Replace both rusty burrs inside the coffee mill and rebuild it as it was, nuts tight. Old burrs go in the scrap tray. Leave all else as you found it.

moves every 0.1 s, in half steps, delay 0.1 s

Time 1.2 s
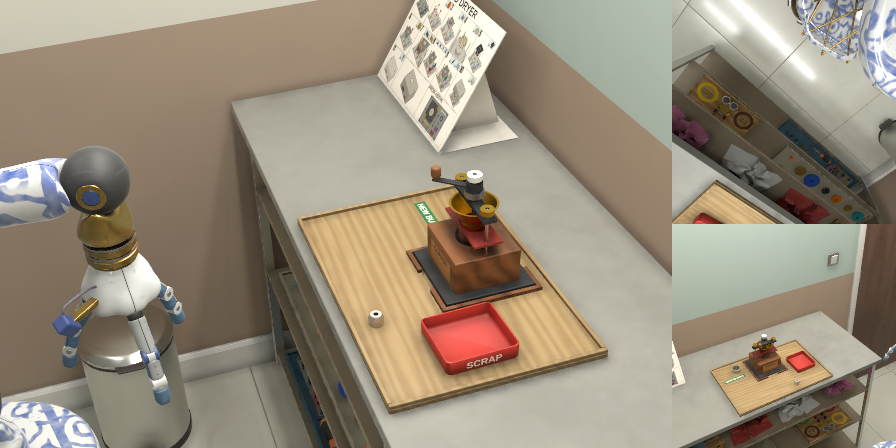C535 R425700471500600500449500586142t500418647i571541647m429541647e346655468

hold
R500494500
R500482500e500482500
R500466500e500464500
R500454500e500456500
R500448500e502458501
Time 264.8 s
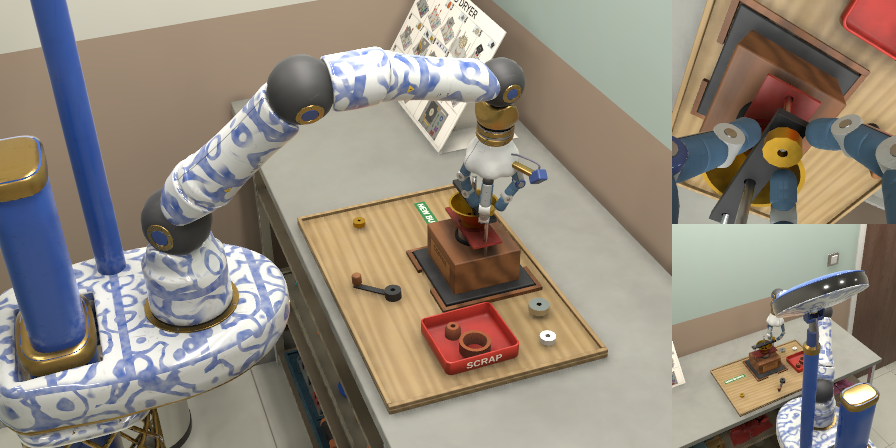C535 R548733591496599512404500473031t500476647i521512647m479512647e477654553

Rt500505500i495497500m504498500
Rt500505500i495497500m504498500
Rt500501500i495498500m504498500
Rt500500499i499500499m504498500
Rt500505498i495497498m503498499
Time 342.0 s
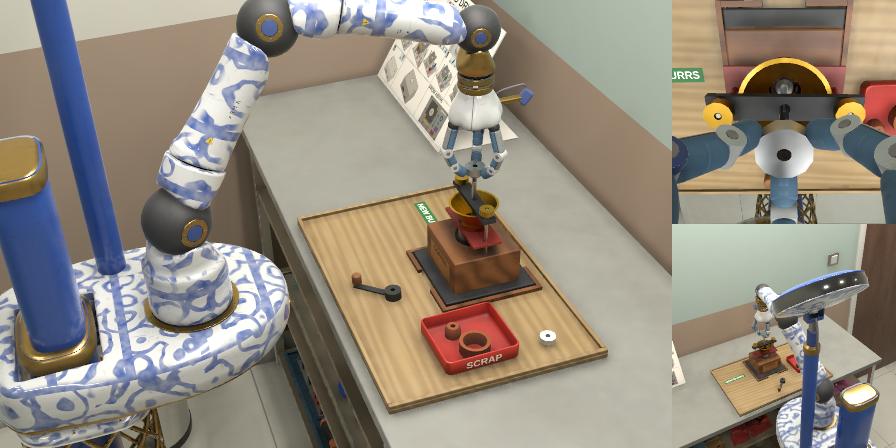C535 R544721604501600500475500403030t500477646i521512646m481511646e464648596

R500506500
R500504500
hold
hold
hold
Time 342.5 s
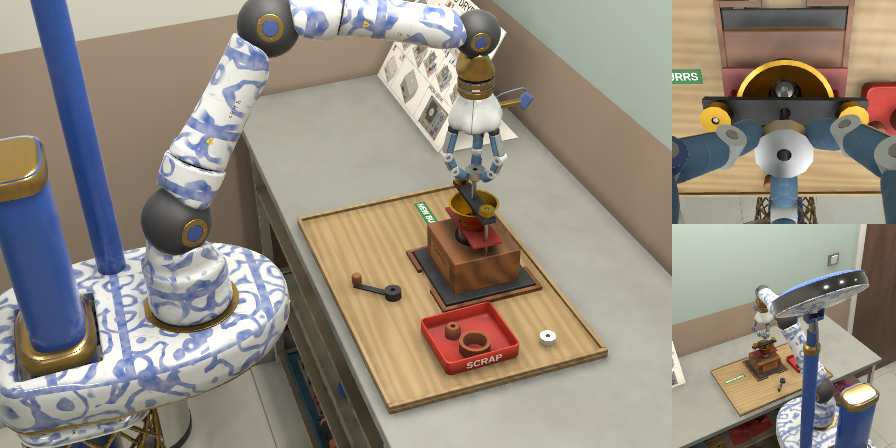C535 R544722604501600500475500403030t500477646i521512646m481511646e464648596

R498506500
R498514500
R500526500
R500536498
R500536498
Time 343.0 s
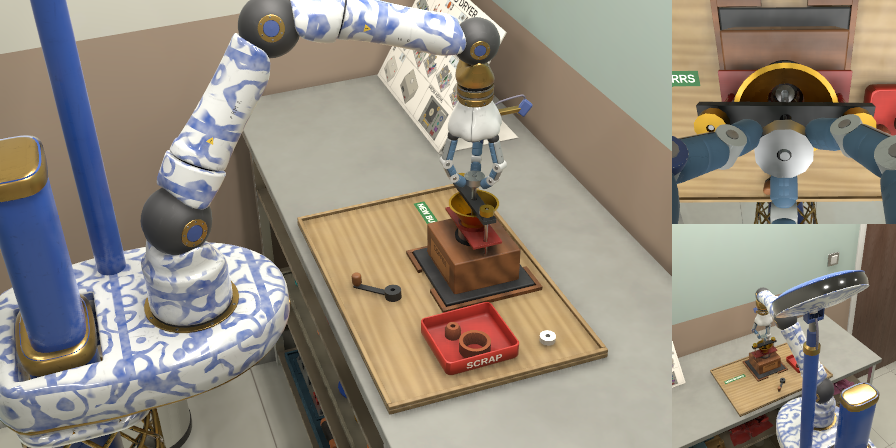C535 R544728604501600500475500403030t500477646i521512646m481511646e464649597

R500528500
R500518500
R498510500
hold
hold
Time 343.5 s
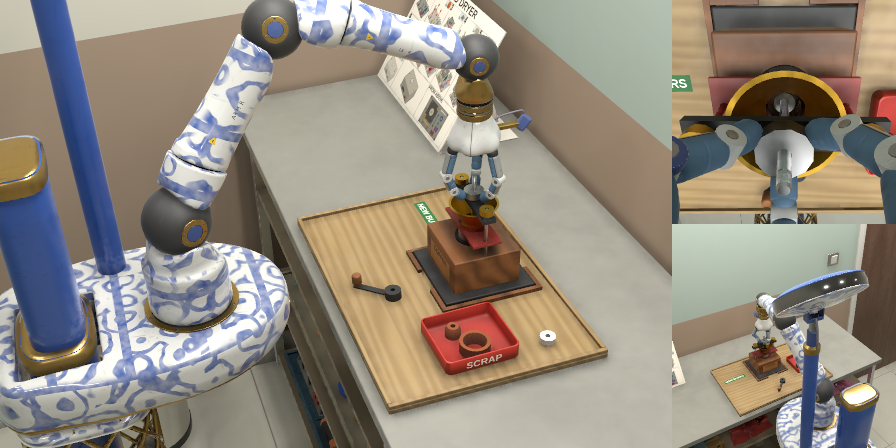C535 R544733604501600500475500403030t500477646i521512646m481511646e465650598

hold
Rt500505498i493496497m507497497
Rt500501500i499500500m501500500
R500500500t500499500i501500500m499500500
R500498500t500498500i501501500m499501500
R500496500t500498500i502501500m498501500
R500494500t500497500i502501500m498501500
R500482500t500494500i505503500m493504500
R500470498500498500500t500495500
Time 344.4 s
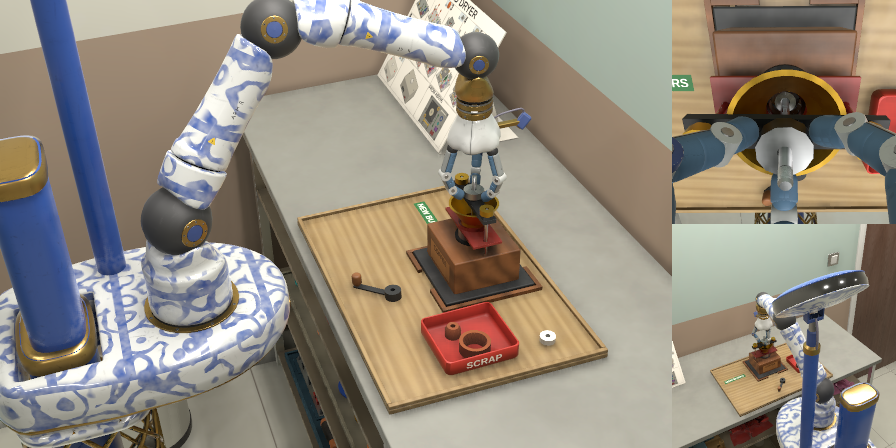C535 R544731604501600500475500403039t500472646i524514647m478513647e465649597

R500460498500494500500i503502500
R498454499500486500500
R491458496500464500500
R482466492500440500500
R465480484500416500500
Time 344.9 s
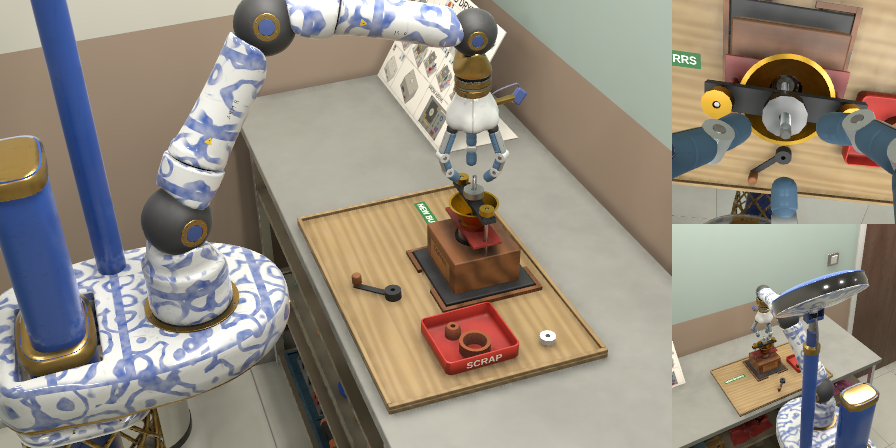C535 R542720603501600500503500400047t500469646i527515647m473516647e461646593

R451492477500400500500
R435508471498394500500
R426522467498394500500
R423540466498396500500
R425556465498398500500
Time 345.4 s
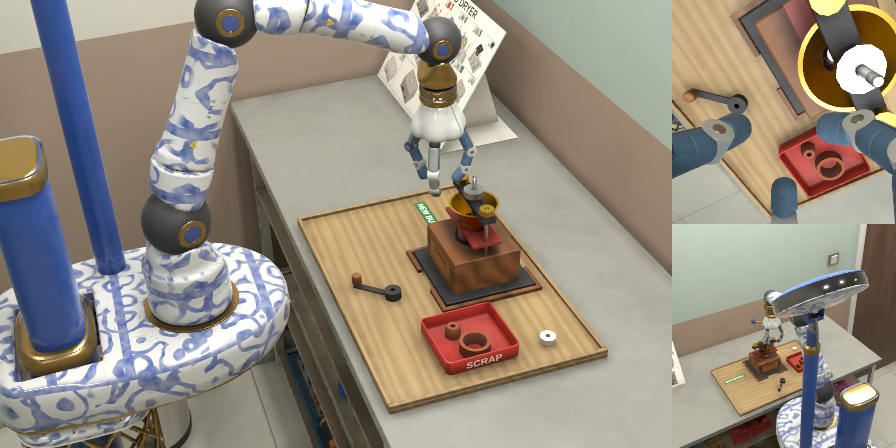C535 R524724595501600500585499447047t500469646i527516647m473516647e447637582

R434572469499406502500
R445582477500414502500
R456592480500422500500
R467596484500430500500
R477596489498438500500
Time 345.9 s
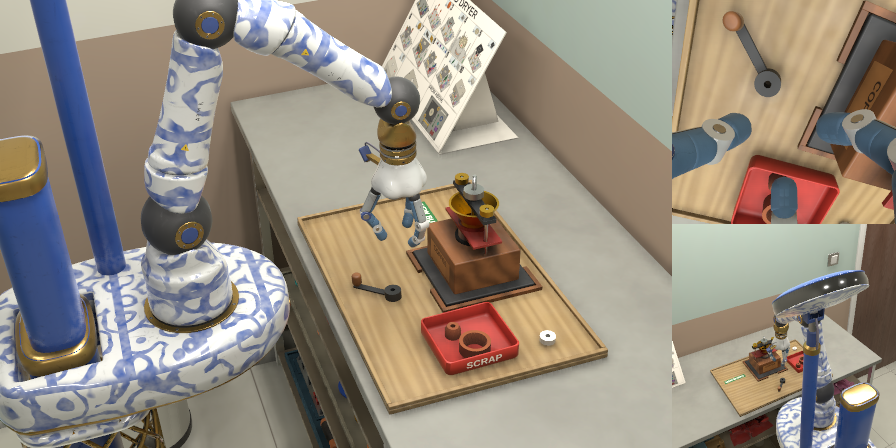C535 R510748589500600500597499524047t500469646i527516647m473516647e446636579

R486590493498448500500
R491568496500462500500
R496542499500476500500
R500520500
hold
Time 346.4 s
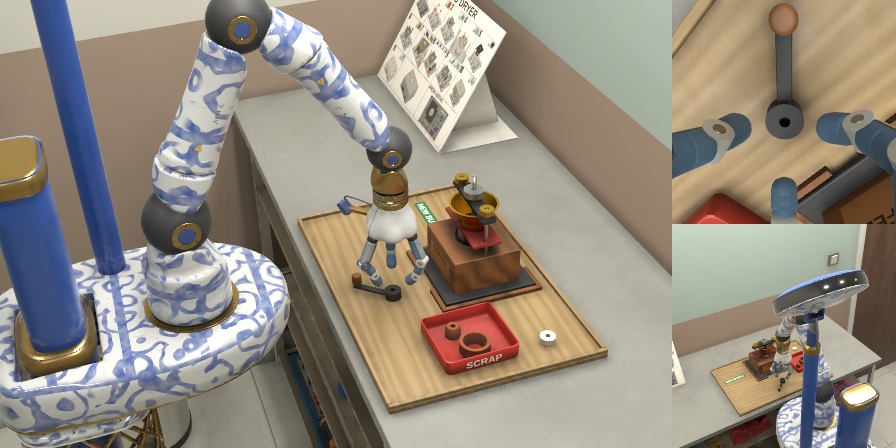C535 R507764588500600500585500553047t500469646i527516647m473516647e455640581

R500498500502500500500
hold
R500500498500500500500
R500502500
R500510500
